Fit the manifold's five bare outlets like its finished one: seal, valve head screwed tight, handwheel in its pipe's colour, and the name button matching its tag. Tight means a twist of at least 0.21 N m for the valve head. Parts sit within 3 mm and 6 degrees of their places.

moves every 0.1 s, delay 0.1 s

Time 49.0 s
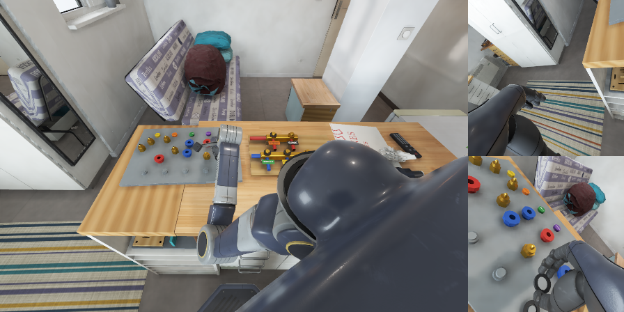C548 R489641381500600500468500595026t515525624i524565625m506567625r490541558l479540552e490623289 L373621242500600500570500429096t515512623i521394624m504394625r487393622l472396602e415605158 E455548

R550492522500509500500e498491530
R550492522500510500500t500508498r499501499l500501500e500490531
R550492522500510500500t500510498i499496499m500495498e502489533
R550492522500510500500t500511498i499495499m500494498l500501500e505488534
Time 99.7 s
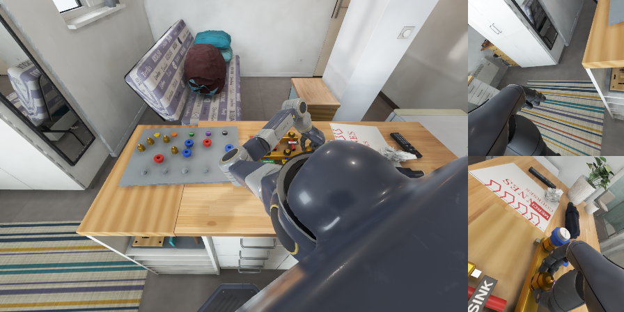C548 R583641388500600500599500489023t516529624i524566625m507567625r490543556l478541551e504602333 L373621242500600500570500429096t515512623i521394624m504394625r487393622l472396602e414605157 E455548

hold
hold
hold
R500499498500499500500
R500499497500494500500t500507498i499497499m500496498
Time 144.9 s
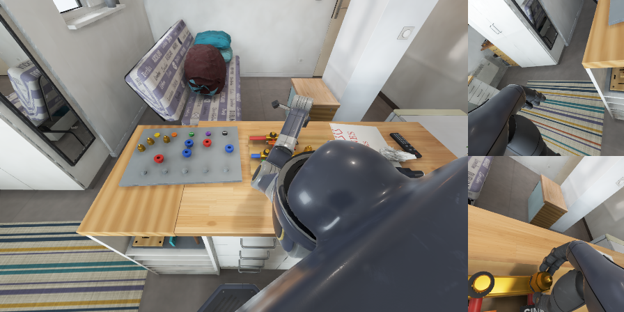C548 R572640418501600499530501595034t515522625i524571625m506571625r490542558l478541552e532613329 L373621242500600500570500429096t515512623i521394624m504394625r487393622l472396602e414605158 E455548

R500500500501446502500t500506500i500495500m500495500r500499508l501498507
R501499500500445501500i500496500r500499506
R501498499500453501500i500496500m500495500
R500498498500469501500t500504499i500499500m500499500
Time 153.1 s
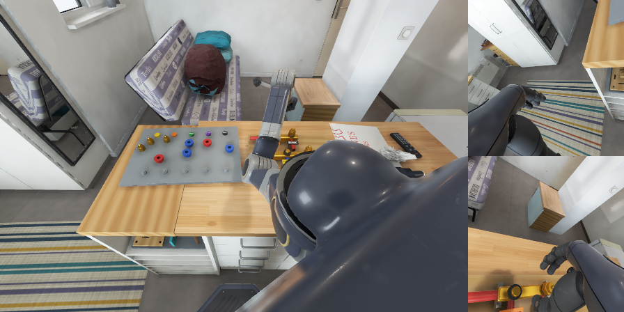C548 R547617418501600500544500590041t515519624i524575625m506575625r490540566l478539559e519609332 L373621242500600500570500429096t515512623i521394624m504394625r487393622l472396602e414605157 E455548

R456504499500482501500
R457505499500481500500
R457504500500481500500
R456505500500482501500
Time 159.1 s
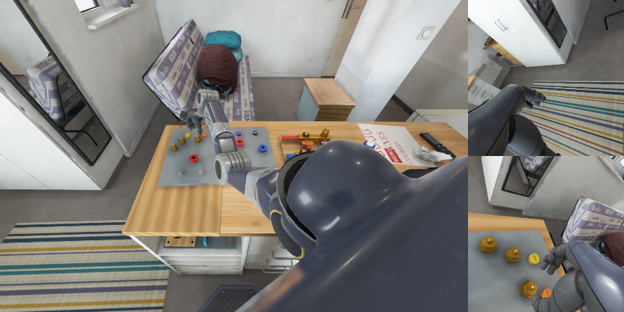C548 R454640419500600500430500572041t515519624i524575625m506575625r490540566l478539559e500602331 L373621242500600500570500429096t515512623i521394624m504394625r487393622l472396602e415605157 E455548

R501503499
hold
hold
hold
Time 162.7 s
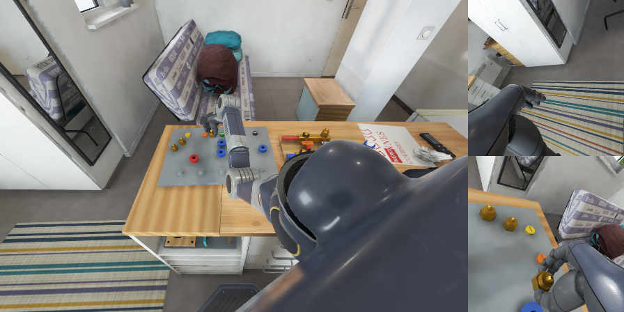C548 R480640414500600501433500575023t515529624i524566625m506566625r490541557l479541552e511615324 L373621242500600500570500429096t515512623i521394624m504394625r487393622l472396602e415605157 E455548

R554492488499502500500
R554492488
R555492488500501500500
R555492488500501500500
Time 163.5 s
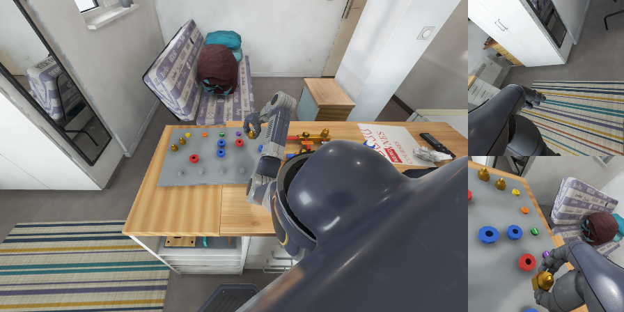C548 R527634404500600500437500578023t515529624i524566625m506566625r490542556l478542552e526619322 L373621242500600500570500429096t515512623i521394624m504394625r487393622l472396602e414605157 E455548

R553491488
R553491488500501500500
R553491488500502500500
R553492488
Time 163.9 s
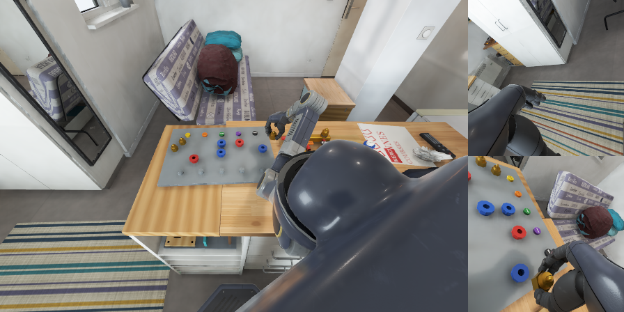C548 R551630399500600501439500579023t515529624i524566625m506566625r490542556l478542552e535616325 L373621242500600500570500429096t515512623i521394624m504394625r487393622l472396602e414605157 E455548

R553492489500501500500
R553492488500501500500
R552492487499502500500
R551492488
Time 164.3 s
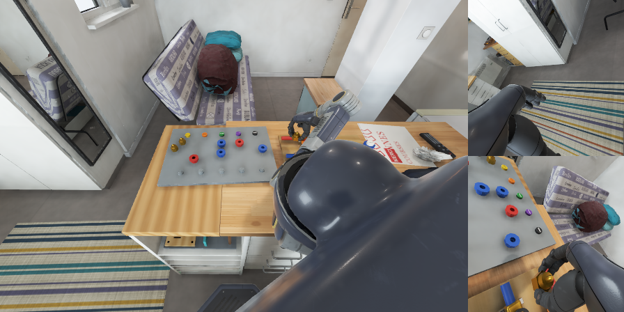C548 R574627394500600500440500580023t515529624i524566625m506566625r490542556l478542552e547611328 L373621242500600500570500429096t515512623i521394624m504394625r487393622l472396602e414605157 E455548

R549494489500501500500
R542496490
R535498491
R525502493
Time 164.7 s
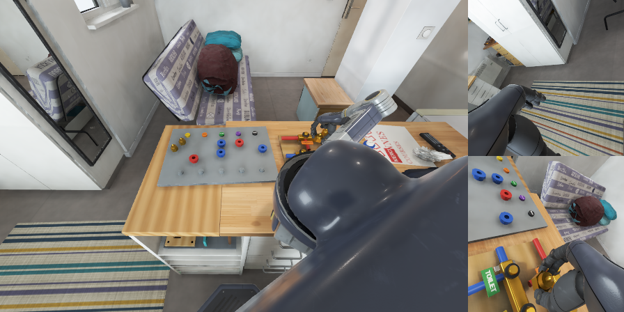C548 R594625389499600500441500581023t515529624i524566625m506566625r490542556l478542552e559604329 L373621242500600500570500429096t515512623i521394624m504394625r487393622l472396602e414605158 E455548

R516504495
R507503497
hold
R500499499
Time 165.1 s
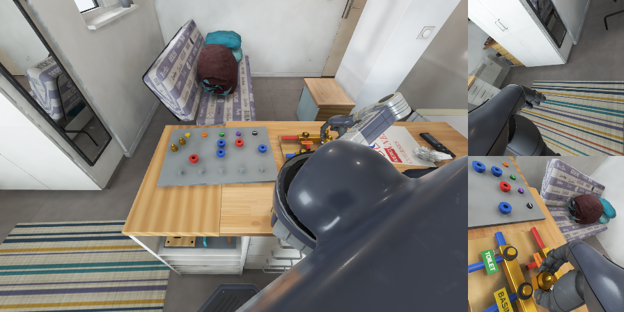C548 R600627388500600500441500581023t515529624i524566625m506566625r490542556l478542552e562603328 L373621242500600500570500429096t515512623i521394624m504394625r487393622l472396602e414605158 E455548

hold
R501500499
R502507498
R502514497
R502517497
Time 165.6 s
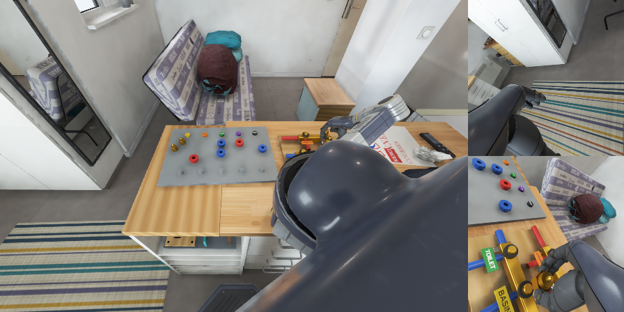C548 R601630388500600500441500581023t515529624i524566625m506566625r490542556l478542552e562604327 L373621242500600500570500429096t515512623i521394624m504394625r487393622l472396602e414605158 E455548

R502517497
R501515498
R500511498
R500507499501501499500
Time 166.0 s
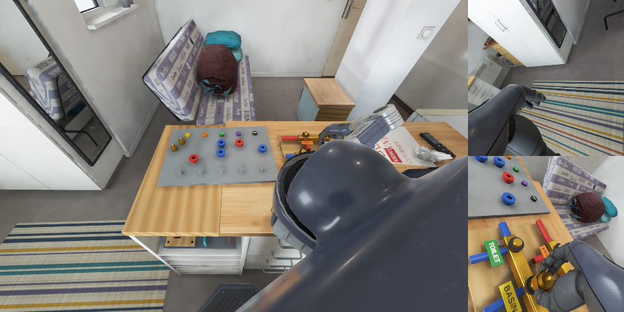C548 R601637387500600500441500581023t515529624i524566625m506566625r490542556l478542552e561606325 L373621242500600500570500429096t515512623i521394624m504394625r487393622l472396602e414605158 E455548

R500505499
R500504499500500500500
R500504499
hold
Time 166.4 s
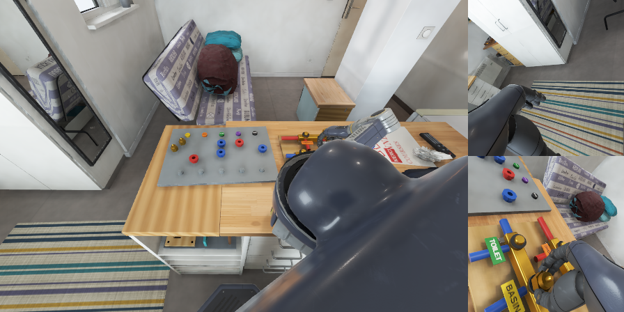C548 R601640387500600500442500581023t515528624i524566625m506566625r490542556l478542552e561607325 L373621242500600500570500429096t515512623i521394624m504394625r487393622l472396602e414605158 E455548

hold
R500500498500506500500
R500499498500514500500e486509499
R500499499500531500500
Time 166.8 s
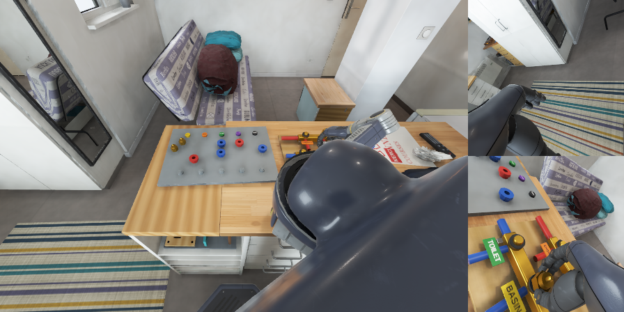C548 R601640387500600500451500587023t515529624i524566625m506566625r490542556l478542552e558609325 L373621243500600500570500429096t515512623i521394624m504394625r487393622l472396602e414605158 E455548

R500499499500547500500
R499499498500553500500
R500499498500554500500
R500499498500555500500
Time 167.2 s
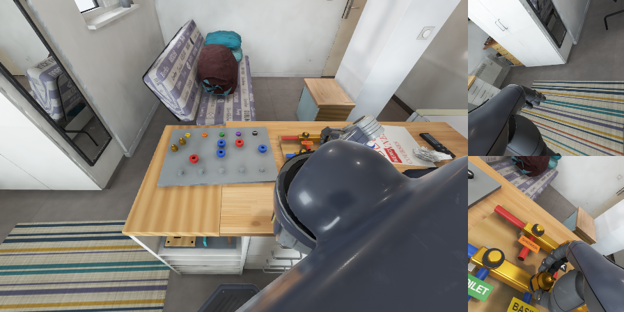C548 R601640387500600500525500597023t514529623i524566625m506567625r490542556l478542552e542620319 L373621242500600500570500429096t515512623i521394624m504394625r487393622l472396602e414605158 E455548

R500499499500555499500
R500499499500554499500
R499499499500554500500
R500499499500555500500
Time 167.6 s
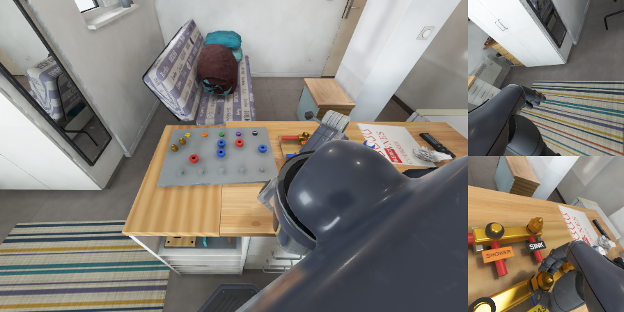C548 R601640387500600501588500547023t515529624i524566625m506566625r490542556l478542552e531620320 L373621242500600500570500429096t515512623i521394624m504394625r487393622l472396602e414605157 E455548

R500499499499552500500t503513497i498491498m499492497r500501499l500500499
R500499499499538500500
R500499499500520500500t502510498i499493498m500494498r500501500
R500499498500503500500t500504499i500498499m501498499r500500501l500500501
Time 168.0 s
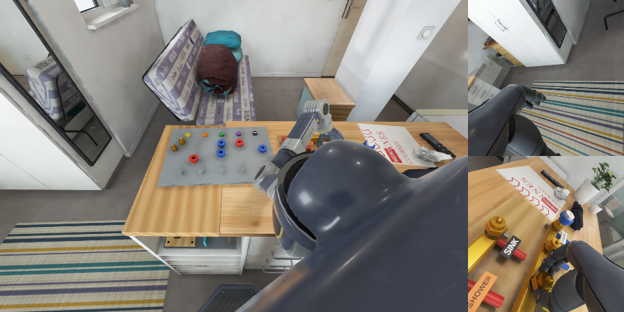C548 R601640387500600500600500492023t516528624i524566625m506566625r490543556l478542551e530613328 L373621242500600500570500429096t515512623i521394624m504394625r487393622l472396602e414605157 E455548

R500499498500489500500t499500500i500501500m501501500r500499501
R500500499500470500500t499499499i500503500m500503500r500499500
R501500499500453500500t499497499i500503500m500504500
R501499499500446500500t499497500i500503500m500503500
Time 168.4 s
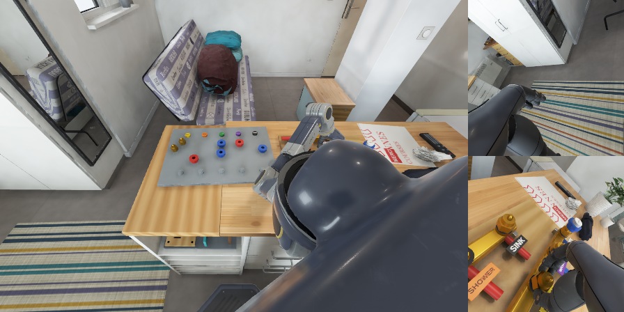C548 R601640387500600500594500533028t515526623i524569625m506569625r490542556l478542552e530619322 L373621242500600500570500429096t515512623i521394624m504394625r487393622l472396602e415605157 E455548

R501499499500445500500i500502500
R501499499500445500500i500502500m500502500r500499502l501500501
R501499500500445500500t500498500r500499506l501498505
R501499500501445501500r500499506l501499503
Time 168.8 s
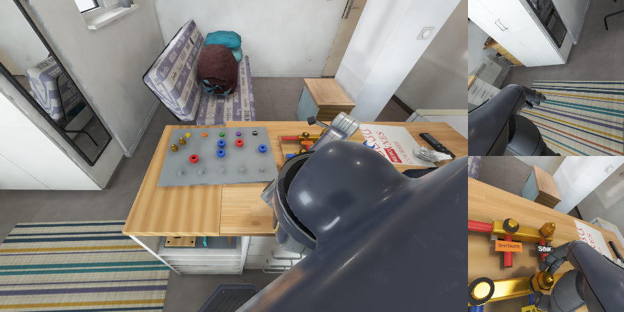C548 R601640387501600499538501592033t515524624i524571625m506572625r490541559l478541553e539620319 L373621242500600500570500429096t515512623i521394624m504394625r487393622l472396602e414605158 E455548

R501499500501445501500t500504500i499496500m500496500r500499508l501498506
R501499500501445501500t500504500i499495500
R501499499500448501500i499495500m500496500r500500503
R501498498500463501500t500501500i500500499m500501500
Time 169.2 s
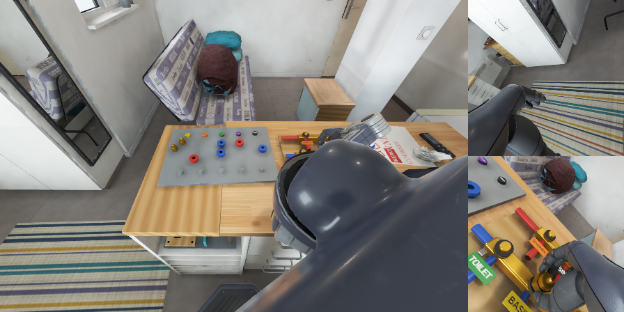C548 R601640388501600500458501591027t515525624i523567625m506568625r490540566l479539559e555611324 L373621242500600500570500429096t515512623i521394624m504394625r487393622l472396602e414605158 E455548

R501498499501480501500t500506499i500498499m500499499r500500499l500500499
R500499499501497500500t501512497i499495498m500496498r500500497l500500498
R500498499500512500500m500495499l501500497
R499499499500531500500i499495499r500500497
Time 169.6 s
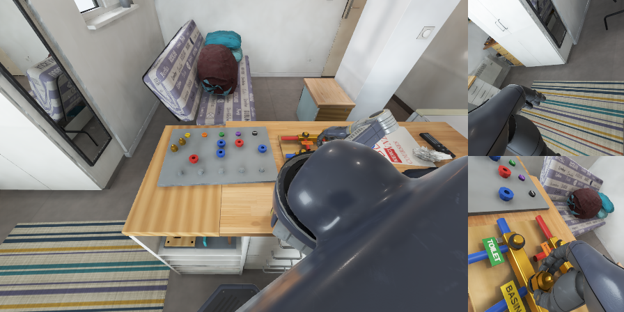C548 R601640388500600500451500587024t515528624i523566624m506567624r490540564l479539557e558609325 L373621243500600500570500429096t515512623i521394624m504394625r487393622l472396602e414605158 E455548

R499499499500547500500t501511497i500494499m500496499r500500497l501501497
R500499499500553500500t502513497m499495499r500500497
R500499499500555500500t503514496i499493499m499494498r500500497l500500498
R500499499501555500500r500500497l500500498e464514493
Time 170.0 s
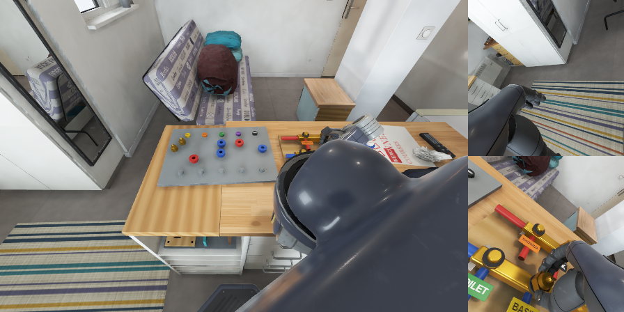C548 R601640388500600499524501597023t514528624i524566625m506566625r490540560l479540554e542620320 L373621243500600500570500429096t515512623i521394624m504394625r487393622l472396602e414605158 E455548

R500499499501555500500t503515496i499492498m500493498l500500498
R500499499500555499500r500501498l500501498
R501499500499556499500
R501499500500556500500
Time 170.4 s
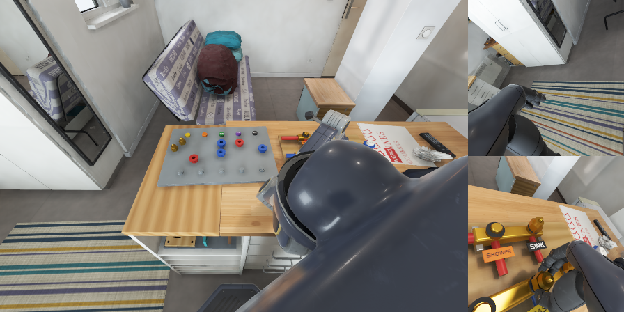C548 R601640388499600500588500547022t514528624i524565625m506566625r490541558l479540552e531620321 L373621242500600500570500429096t515512623i521394624m504394625r487393622l472396602e414605158 E455548

R501499499500552499500t503514496i498493498m500494498r499501499l500501499
R501499499499538499500t503513497m500495498
R501498499499521499500t502509498i499495499m500496499r500501499
R501498499500504500500t501503500i500498500m500499500r501500500
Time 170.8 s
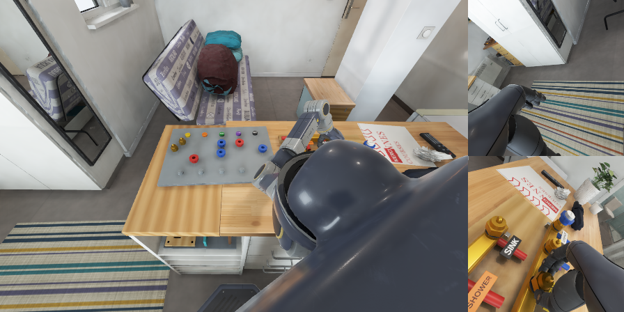C548 R601640387500600500600500492023t515528624i524565625m506566625r490542557l478541551e529613329 L373621242500600500570500429096t515512623i521394624m504394625r487393622l472396602e414605157 E455548

R501499499500489500500t500499500i501501500m500501500r501499501l500499501
R500499499500469500500t500499500i500502500m500502500r500499501
R500500499500453500500t499498500i500504500m500504500
R501500498500447500500t499497500m500503500
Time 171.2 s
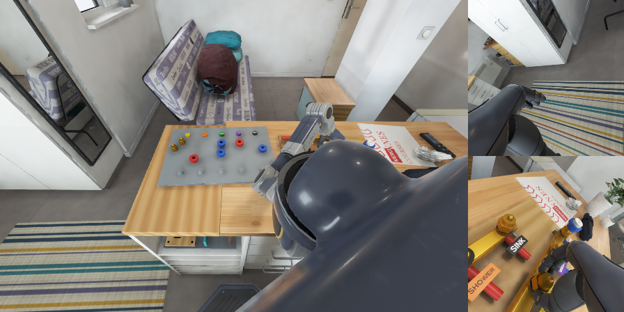C548 R601640388500600500594500533028t515525624i524568625m506568625r491541558l478540552e530618323 L373621242500600500570500429096t515512623i521394624m504394625r487393622l472396602e414605158 E455548

R501499498500446500500
R501499499500445500500t500498500i500502500m500502500r500500503l501499502
R500500499500445501500r500499504l501498503
R500500500500445501500t501499500i500502500l501499505
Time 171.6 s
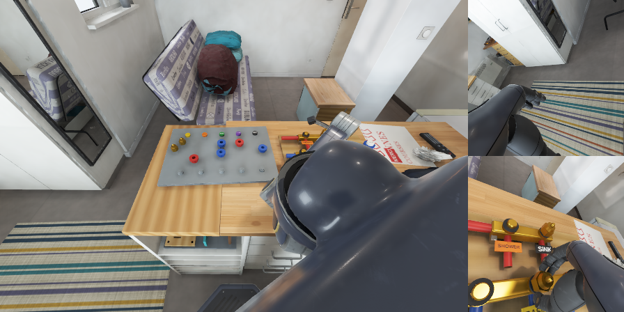C548 R601640388501600499539501592033t514523624i524571625m506571625r491540560l479539554e538620320 L373621242500600500570500429096t515512623i521394624m504394625r487393622l472396602e414605158 E455548

R501500500501445501500t501505500i500496500m500496500r500500506l500500506
R501499499501445501500
R500499498500448501500i500495500m500496500
R500499499500462501500i499500500m500501500
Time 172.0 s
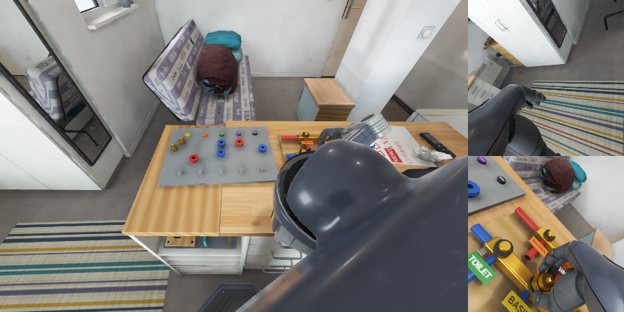C548 R601640388501600500459501591026t516526625i524567625m506567625r491540566l479539560e555611325 L373621242500600500570500429096t515512623i521394624m504394625r487393622l472396602e414605158 E455548

R501499499500480501500t500508498i499498499m500499499r500500498l500500498
R500499499500497501500t501514496i499495498m500495498r500500497
R500498499500511500500m500495498l501500497
R499499499500531500500t500514496i499495499r500500497l501501497
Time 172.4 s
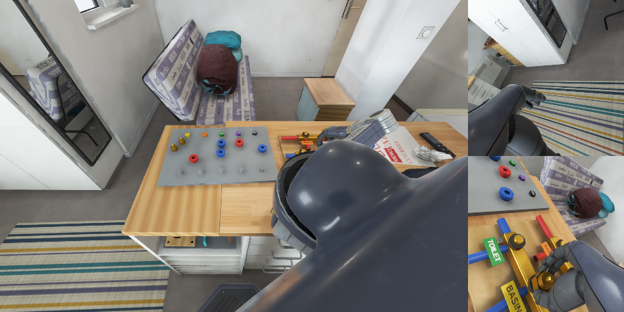C548 R601640388500600500450501587023t516528624i524566625m506566624r491540563l479539557e557609325 L373621243500600500570500429096t515512623i521394624m504394625r487393622l472396602e414605158 E455548

R499499499501547500500i499494499m500495499r500500497
R499498499501554500500t501515496i499493499m500494499l500500498
R500499500500556500500t502516496m500493498r499500497l500500498
R501499500500556500500t503516496i499492498l500500498
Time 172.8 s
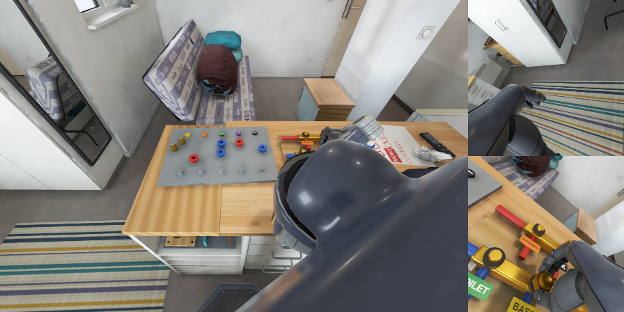C548 R601640388500600500524500597023t514528624i524565625m506566625r490540560l479540555e541619320 L373621243500600500570500429096t515512623i521394624m504394625r487393622l472396602e414605158 E455548

R501499499500555500500t504515496i499493498r500501497l500501498
R501499499500555499500t504512497i499495499m500495499l500501498
R501499499500556499500t503509498i499496499m500496499r500501498l500501498
R501499499500556499500t502508498i499497499m500497499r499501498
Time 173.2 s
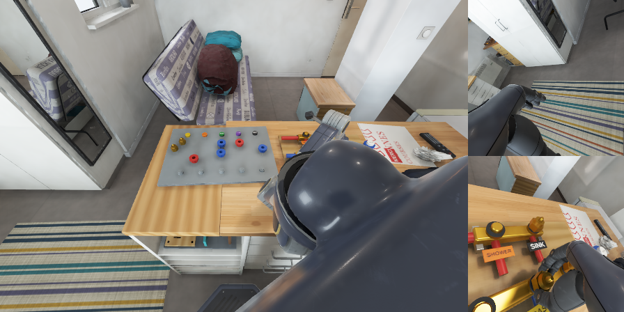C548 R601640388499600500588501547023t516528624i524566625m506566625r490541557l478541552e531620321 L373621242500600500570500429096t515512623i521394624m504394625r487393622l472396602e414605158 E455548

R501499499500553499500t501506498m500498499l500501499
R501499499500538499500t501505499i499497499r500501500
R501498499500522499500t501506499r500501501l501500501
R501498499500510500500t502510498i499496499m500496499
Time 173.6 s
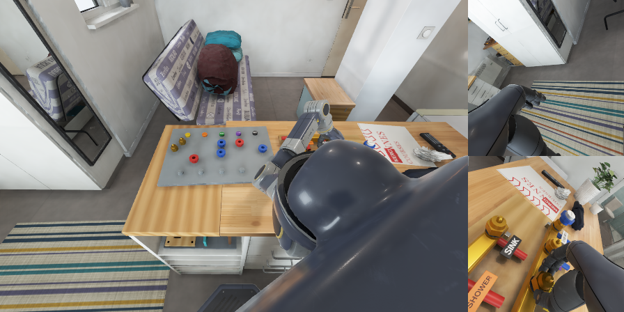C548 R601640387500600500600500491024t515527624i524566625m506566625r490542557l478542551e530613329 L373621242500600500570500429096t515512623i521394624m504394625r487393622l472396602e414605157 E455548

Rr500501500
Rr500501499l500500499
Rt502509498m500497499
R501499499500499500500t502507498i500497499m500498499
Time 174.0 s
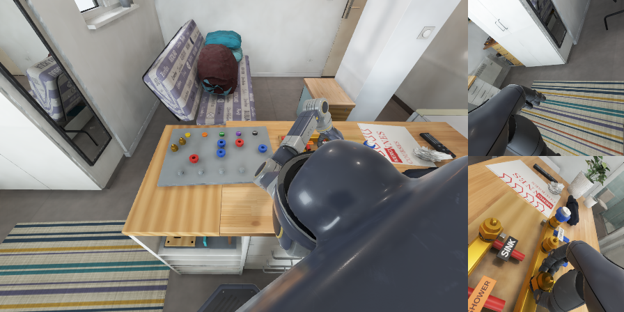C548 R601640388500600500599500489024t515527624i523566625m506566625r490543556l478542551e530613329 L373621242500600500570500429096t515512623i521394624m504394625r487393622l472396602e414605157 E455548

R501499499500494500500t501502500i500499500m500499500l500500501
R500498499500486500500t500499500i500501500m500501500r500500501
R500499499500469500500t499498500i500503500m500503500
R500500499500453500500t499497500i500504500m500504500
